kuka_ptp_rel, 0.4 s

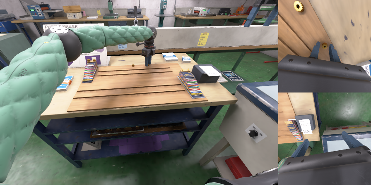R joints 1 113 14 92 114 -103 7, 599 -718 308, 0 0 -100, 0 -100 0, 110. L joints 101 -6 -103 56 107 -84 100, 879 -276 24, 0 1 -100, 63 -77 0, 30. Torso joints 472. Camera 143 -28 400, 74 -18 -65, -24 -97 0

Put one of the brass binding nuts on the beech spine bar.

L: PTP_REL {A1 0.11, A2 0.09, A3 0.26, A4 0.00, A5 0.12, A6 -0.13, A7 -0.05}
L: GRIP(14.3)
